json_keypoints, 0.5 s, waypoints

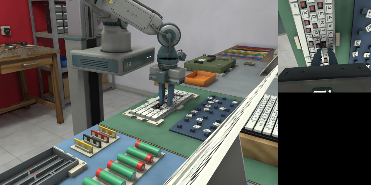R 439 -271 28, 0 0 -100, 99 -12 0, 20. Base. Camera 712 -972 324, -45 83 -33, 88 48 1
{"arm": {"points": [438.3, -271.9, 148.0, 419.0, -268.9, 28.0, 458.5, -273.7, 28.1]}, "base": [0.0, 0.0, 0.000]}

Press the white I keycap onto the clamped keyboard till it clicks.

{"arm": {"points": [438.5, -270.8, 153.2, 419.2, -268.0, 33.2, 458.7, -272.9, 33.3]}, "base": [-0.1, 0.0, 0.000]}
